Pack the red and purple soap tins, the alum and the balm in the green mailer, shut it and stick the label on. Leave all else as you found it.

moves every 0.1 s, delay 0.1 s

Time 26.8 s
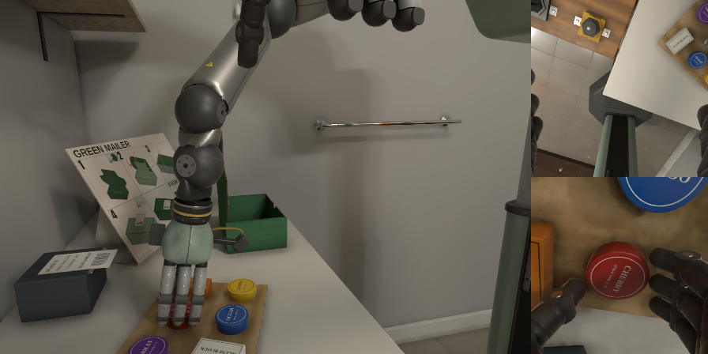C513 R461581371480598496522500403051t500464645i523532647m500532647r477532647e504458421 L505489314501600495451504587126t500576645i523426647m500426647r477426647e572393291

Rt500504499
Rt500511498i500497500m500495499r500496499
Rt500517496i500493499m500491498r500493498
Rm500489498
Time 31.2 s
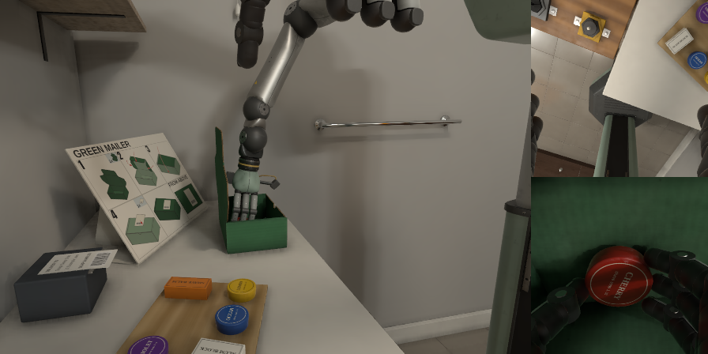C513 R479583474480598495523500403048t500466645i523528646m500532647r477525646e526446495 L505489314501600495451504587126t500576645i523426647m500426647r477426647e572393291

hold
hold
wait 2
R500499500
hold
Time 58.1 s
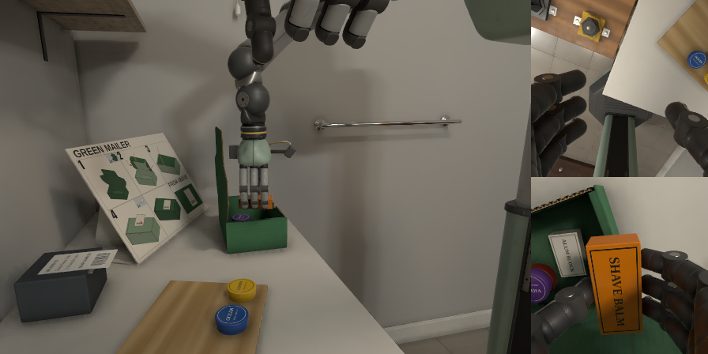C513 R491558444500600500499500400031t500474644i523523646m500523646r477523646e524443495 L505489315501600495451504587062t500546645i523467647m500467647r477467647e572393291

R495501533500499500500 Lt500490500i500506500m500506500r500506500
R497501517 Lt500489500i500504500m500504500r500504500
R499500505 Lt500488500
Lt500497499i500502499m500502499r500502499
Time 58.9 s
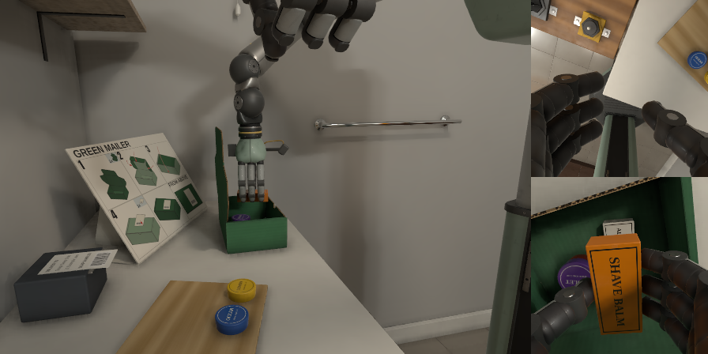C513 R489559459500600500501500400031t500474644i523523646m500523646r477523646e530440500 L505489314501600495451504587030t500527644i523479646m500479646r477479646e572393291

L502499500t500489497i500505499m500505499r500505499
Lt500499500i500499500m500499500r500499500
L502499500
hold
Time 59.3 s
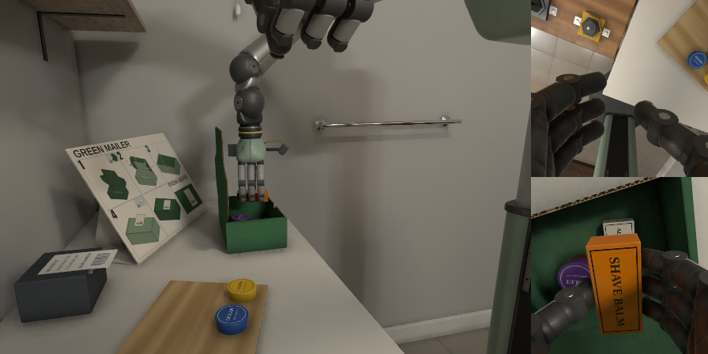C513 R489559459500600500501500400031t500474644i523523646m500523646r477523646e530440500 L505489314501600495451504587024t500521644i523480646m500480646r477480646e572393291

hold
R501512500
R501526499
R502531499
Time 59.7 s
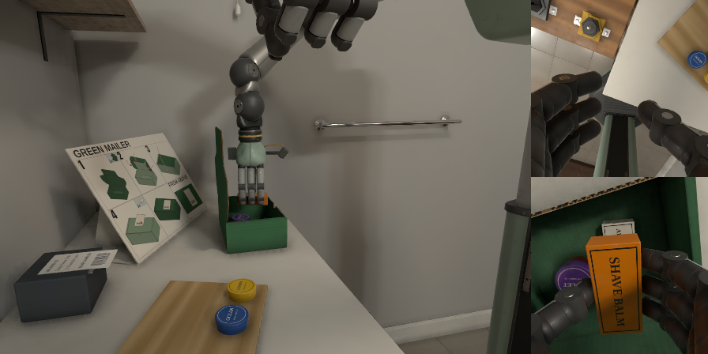C513 R489563459500600500501500400031t500474644i523523646m500523646r477523646e529441500 L505489315501600495451504587029t500524645i523478646m500478646r477478646e572393291

R502530500
R502524500
R502517500
R502511500
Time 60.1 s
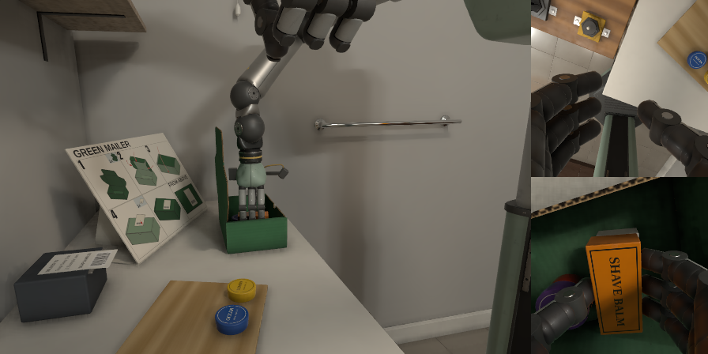C513 R489575459501600500501500400031t500474644i523523646m500523646r477523646e526447495 L505489315501600495451504587029t500524645i523478646m500478646r477478646e572393291

R502509499
R501505499
hold
hold
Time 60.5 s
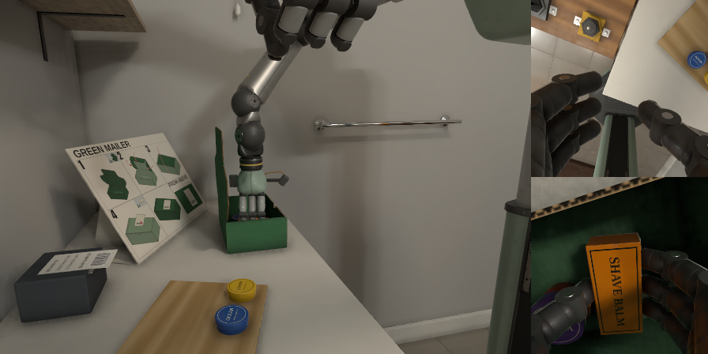C513 R489579459500600500501500400031t500474644i523523646m500523646r477523646e525450493 L505489315501600495451504587029t500524645i523478646m500478646r477478646e572393291

hold
Rt500512497i500493498m500495499r500493498 L501507493501487503500
R502498500t500504499i500498499m500498499r500498499 L499516487501473505500
R501497499t500499500i500501500m500501500r500501500 L499520483502468506500
R501497499 L499520482503467506500
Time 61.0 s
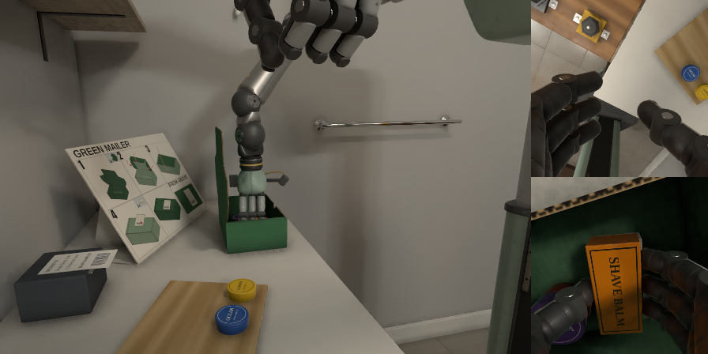C513 R489579459500600500501500400032t500473644i523523646m500523646r477523646e525450493 L505492312498600496434502575029t500524645i523478646m500478646r477478646e573397287

R501497500t500499500i500501500m500501500r500501500 L499520483503467506500
R501495500i500501500m500501500r500501500 L500520484502467506500
R501482500t500497500i500503500m500503500r500503500 L501519484502468506500
R502467499500499500500t500493500i500508500m500507500r500508500 L501519484503467506500
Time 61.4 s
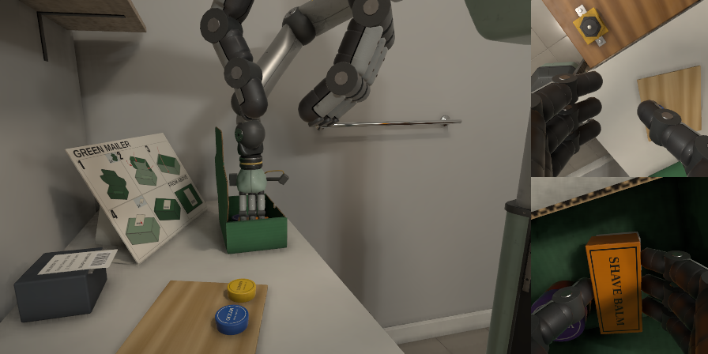C513 R489578459500600500501500400035t500472644i523524646m500525646r477525646e525449494 L503502305491600497406493534029t500524645i523478646m500478646r477478646e575406278

R504457491499498500500m500507500 L501519484504467506500
R507456480498496500500t500496500 L502519483503468506500
R509466465496492499500 L502519482503467506500
R512480452493488498500e490499491 L502519483503467506500e504517492
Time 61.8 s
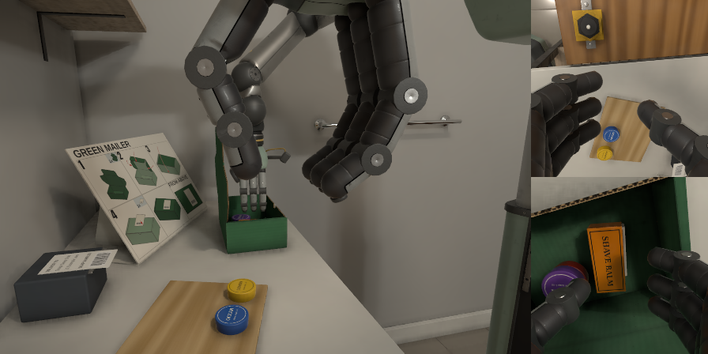C513 R491561455500600498505498400047t500466644i523532646m500531646r477532646e529442499 L503510298485599495403484484029t500524645i523478646m500478646r477477646e578415272

R514487446492486497500m500501500 L502520482503467506500
R513489450493486498500 L502519483503469506500
R512492459494489498500 L503517485503472505500
R509494472495493499500 L504513488503476505500
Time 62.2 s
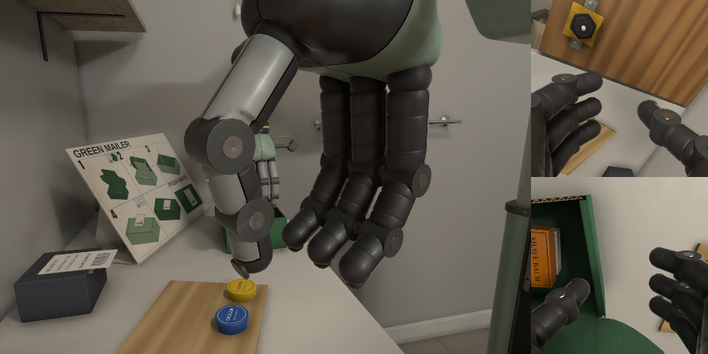C513 R496554433504599488524488404049t500466644i523532646m500532646r477532646e525442495 L503519290480597491424478439029t500524645i523478646m500478646r477477646e581423267

R506496486497496500500 L504507493502486503500
hold
R501499500
hold
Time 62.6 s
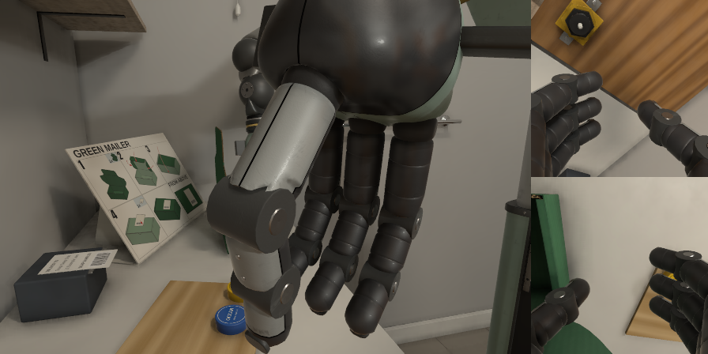C513 R498553425506599484531483406049t500466644i523532646m500532646r477532646e523443493 L503523287478597489441478423029t500524645i523478646m500478646r477477646e582427265

hold
hold
R501500499 L502500498
R501500499
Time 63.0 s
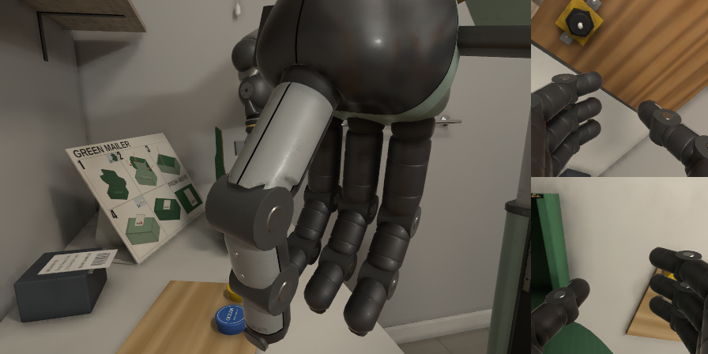C513 R498553425506599484531483406049t500466644i523532646m500532646r477532646e523444493 L503523287478597489440478423029t500524645i523478646m500478646r477477646e582427265

L501499499
L501499500
hold
hold
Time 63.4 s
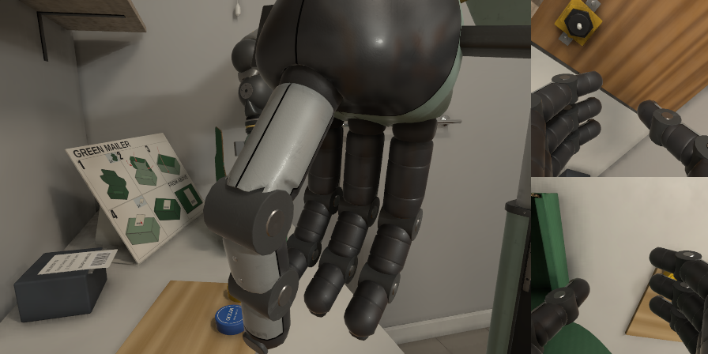C513 R498553425506599484531483406049t500466644i523532646m500532646r477532646e523444493 L503523286478597489440478423029t500524645i523478646m500478646r477477646e582427265

B499499497
B498497489
B496493477
B493490465
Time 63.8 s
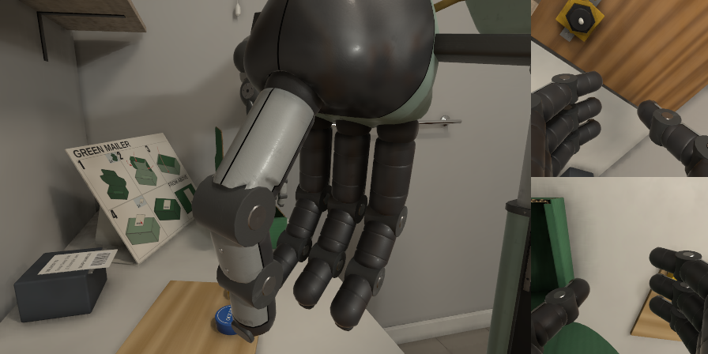C513 R499553429506599484528483406049t500466644i523532646m500533646r477532646e524444495 L501524290478597490439478424029t500524645i523478646m500478646r477477646e581427267

B491487454
B490484444
B488482437
B486481432
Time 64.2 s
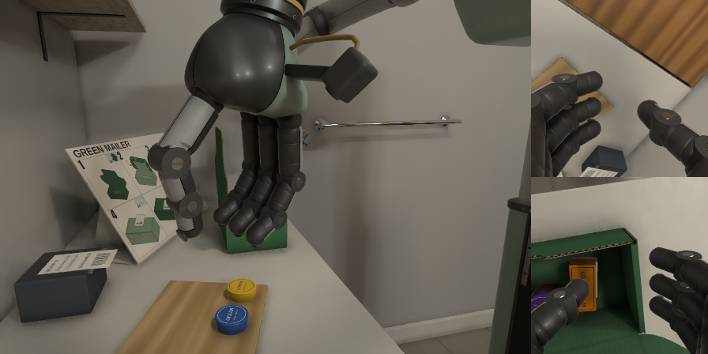C513 R507553456503599483514483402049t500466644i523532646m500533646r477532646e540444515 L488523318476597493428478434029t500524645i523478646m500478646r477477646e565427281

B485479426
B485479424
B485479424
B486479426
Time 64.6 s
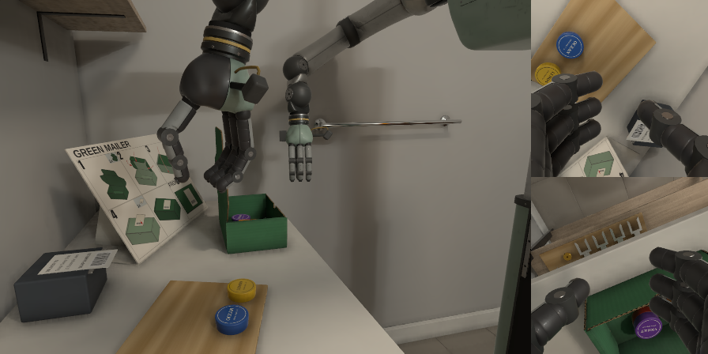C513 R526553492500599483491483402049t500466644i523532646m500533646r477532646e572444542 L478523363475597499415478452029t500524645i523478646m500478646r477477646e545427308

B487480430
B488482436
B489485445
B491488454
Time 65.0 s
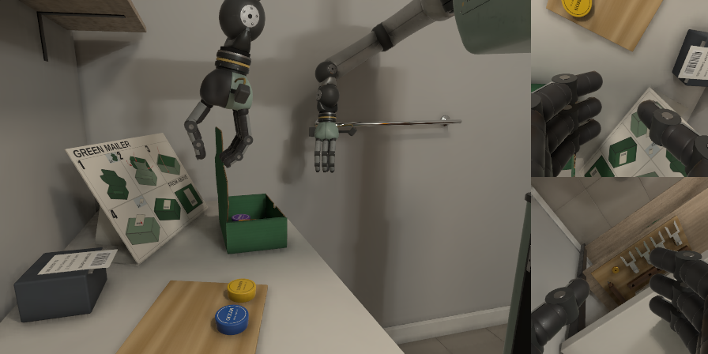C513 R551554522496598483471483406049t500466644i523532646m500533646r477532646e607444561 L477523405476597503407478471029t500524645i523478646m500478646r477477646e530427339

B493490464
B496493477
B498497489
hold
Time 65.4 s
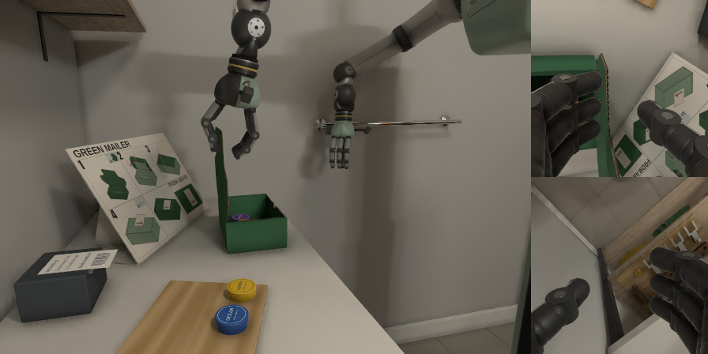C513 R565553533494598484463483409049t500466644i523532646m500533646r477532646e627444568 L479523423476597506405478480029t500524645i523478646m500478646r477477646e526427355

hold
hold
hold
hold
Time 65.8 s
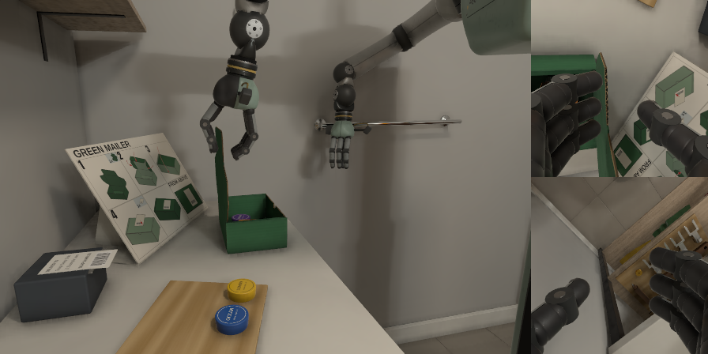C513 R564553532495599484463483409049t500466644i523532646m500533646r477532646e628444568 L479524423476597506405478480029t500524645i523478646m500478646r477477646e526427356

hold
hold
hold
R484499494501490503500 L500501499
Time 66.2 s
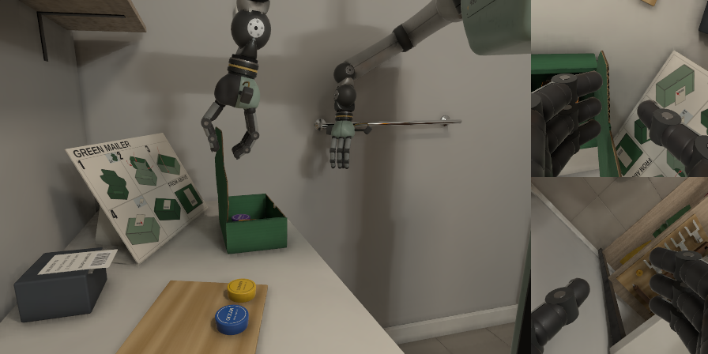C513 R565553533494599484462483409049t500466644i523532646m500533646r477532646e628444568 L479523424476597506405478480029t500524645i523478646m500478646r477477646e526427356

R466498489501479505500t500503500i500496500m500496500r500496500 L500502501500499501500
R454495485503473507500t500507500i500495500m500493500r500495500 L500502502
R447491483505470509500m500496500 L499502503501499501500
R446490482505469509500t500504500i500495500m500496500r500495500 L499502503501498502500
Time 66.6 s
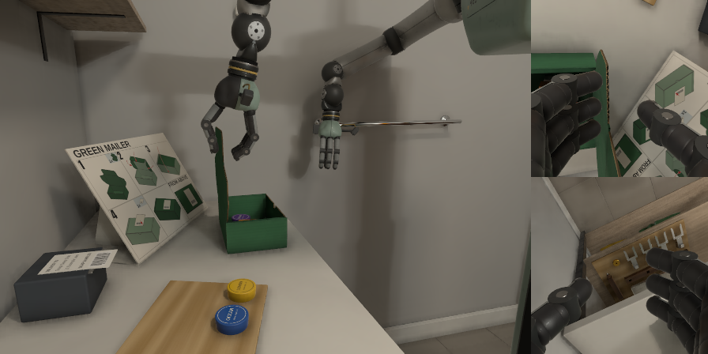C513 R549552528491598485495484401041t500469644i523529646m500528646r477529646e618447566 L479524424475597506405477479029t500524645i523478646m500478646r477477646e526427357

R446490482505468509500t500504500i500495500m500496500r500495500e454501483 L500502503
R448489483505468509500t500504500 L500502502500499501500
R446487483505468510500t500502500i500499500m500499500r500499500 L500504501500498501500
R447486482505468510500t500507498i500497499m500497499r500497499 L499505501
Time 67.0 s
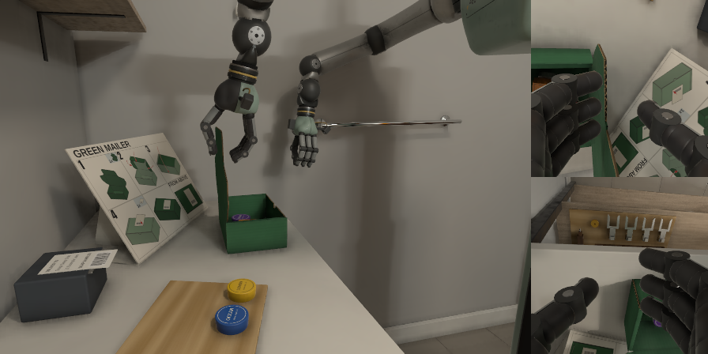C513 R524548521485598486544494411033t500474644i523524646m500524646r477524646e599447559 L478526426473596506406475477029t500524645i523478646m500478646r477477646e526428359

R448484483505469510500t500501500i500499500m500499500r500499500 L499504502501499501500
R448481482506469510500t500503500i500498500m500498500r500498500 L499504501
R449480482507469510500t500498502i500500501m500501501r500500501 L500504499
R450480482506469510500t500501500m500500501r500499500 L500504499
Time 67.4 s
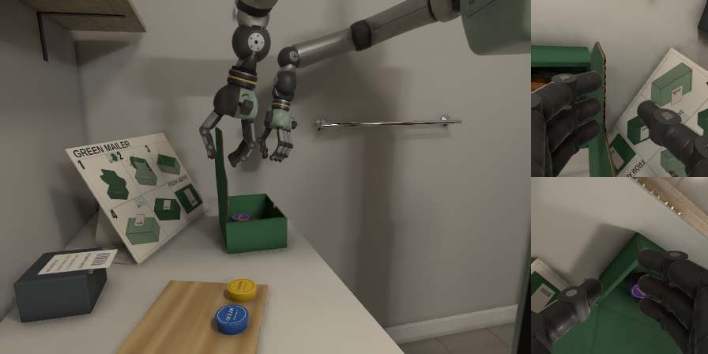C513 R500541514478596485581509442028t500477644i523523646m500523646r477523646e583445549 L477528427472596506407474475029t500524645i523478646m500478646r477477646e525430360

R450481482506470510500t500499500r500501500e467487467 L500504499
R450482482506470511500t500499500e465487463 L500503499
R449482482506469511500 L500502499
R453481481507471511500 L501502499
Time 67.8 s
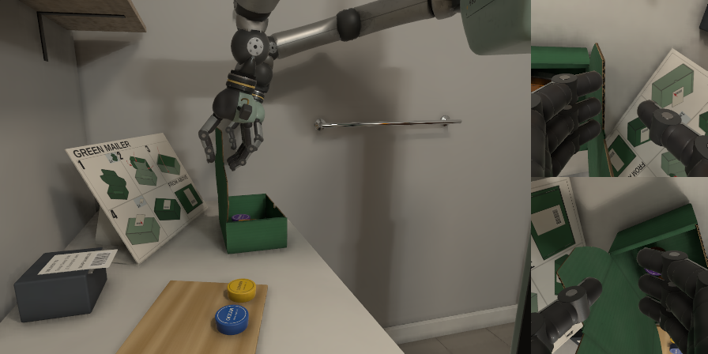C513 R477533507472594482595526486030t500476644i523523647m500523647r477523646e569439536 L476530427472596506407474475029t500524645i523478646m500478646r477477646e525431360

R460481481507476510500 L501502499
R473496486504486507500 L501502499
R486511491
R496512496
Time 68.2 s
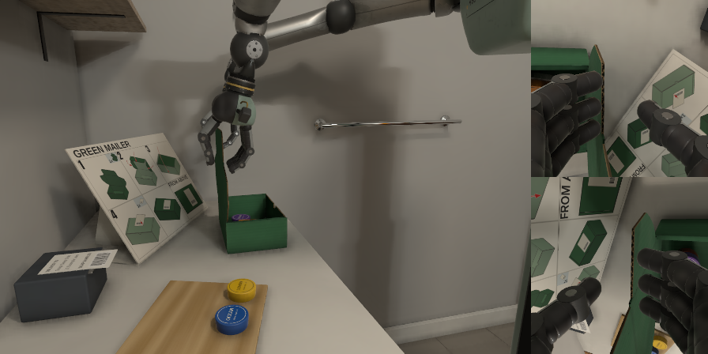C513 R460530499466592480591537517030t500476645i523523647m500523647r477523646e557439516 L476531427472596506407475475029t500524645i523478646m500478646r477477646e525432361

hold
L501499500
hold
hold
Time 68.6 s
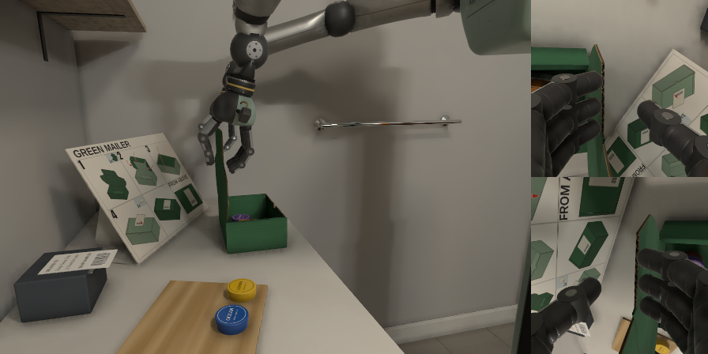C513 R459531499466592480591537516030t500476645i523523647m500523647r477523646e556440515 L476531427472596506407474475029t500524645i523478646m500478646r477477646e525432361

hold
R503500500
R505499500 L502499500
R505499500
hold
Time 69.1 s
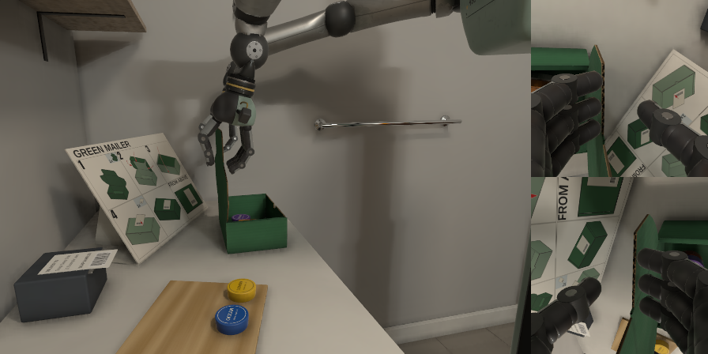C513 R460531499466592480591537516030t500476645i523523647m500523647r477523646e557440516 L476531427472596506407474475029t500524645i523478646m500478646r477477646e525432361

hold
L501499500
R502502500t500502500i500497500m500497500r500498500 L502503500t500498500i500502500m500503500r500503500
R502509502t500504500i500494500m500494500r500495500 L505512501t500495500i500505500m500505500r500505500
R502515502 L506520502
